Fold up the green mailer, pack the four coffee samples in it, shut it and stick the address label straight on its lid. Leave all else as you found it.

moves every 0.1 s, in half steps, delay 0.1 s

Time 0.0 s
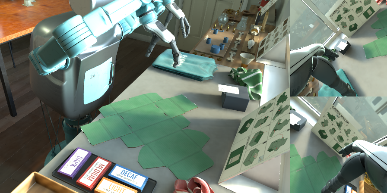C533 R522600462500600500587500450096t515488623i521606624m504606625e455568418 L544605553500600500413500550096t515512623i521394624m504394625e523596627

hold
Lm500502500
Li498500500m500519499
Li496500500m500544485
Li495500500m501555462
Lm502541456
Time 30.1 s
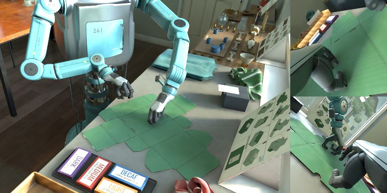C533 R490665486536587466563450441017t517524606i517570607m506544574e387641498 L524675463499600499555501584012t516472604i518433605m506457572e548601548

R408522542506462507500 L508456506503516497500
R416520541506464507500e404434480 L518438513503526497500i500499501m500500502
R448512527504478506500 L516458514503520499500
L505484504t500501500
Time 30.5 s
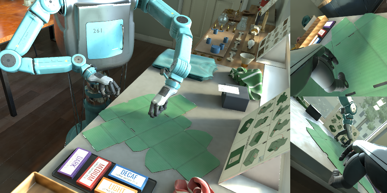C533 R472669495539590478579456458017t517524606i517570607m506544574e364628494 L527666465501600501566498575016t517475606i517431608m506457574e550597548

hold
R500502500
hold
Lt500502504i499496506m500500504
Lt501511514i499485515m499499520
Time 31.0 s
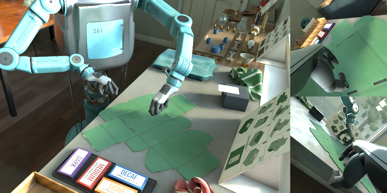C533 R472669495538590479579456458017t517524606i517570607m506544574e364628494 L527666465501600502566498575017t517476606i517431608m506457574e550597548

Lt502523518i501472516m498471544
Lt501530512i503470508m498445544
Lt500526503i503481501m499447528
Lt497514499i504494500m500469507
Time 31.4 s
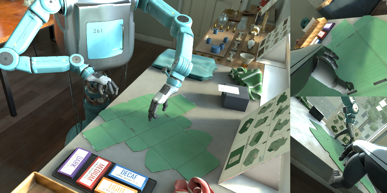C533 R472669495538590479579456458017t517524606i517570607m506544574e364628494 L527666465501600502566498575087t518506624i519397624m504411625e550597548

Lt497506499i503497500m500483500
hold
hold
L500518500
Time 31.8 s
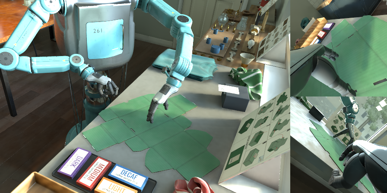C533 R472669495538590479579456458017t517524606i517570607m506544574e364628494 L527666465501600502566498575096t515512623i521394624m504394625e550597548

L500534500
L500534500
L499522502
L492518514
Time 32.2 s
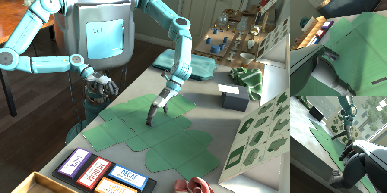C533 R472669495538590479579456458017t517524606i517570607m506544574e364628494 L526670465500600500566500575096t515512623i521394624m504395625e549600548

R501502498 L484516526e518492513
R501508498 L476516533m502499501
R500514500 L474514537m503501502
R500512500 L474514539m503503502
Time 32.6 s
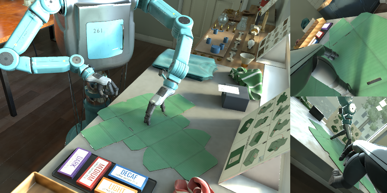C533 R472671495538590479579456458017t517524606i517570607m506544574e364629494 L523671470500600499565501576096t515512623i521394624m502389624e554598552

L477514536m504505502
L484512526m504507502
Lm504508503
Lt500501500m504509503
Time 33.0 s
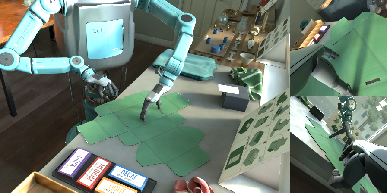C533 R472671495538590479579456458017t517524606i517570607m506544574e364629495 L520671474500600499565501576096t515512623i521394624m503389625e556596554

Lm504510503
Lm503510502
L499514508m503511502
R500498500 Lm503511502
Lm503512502
Lt500499500
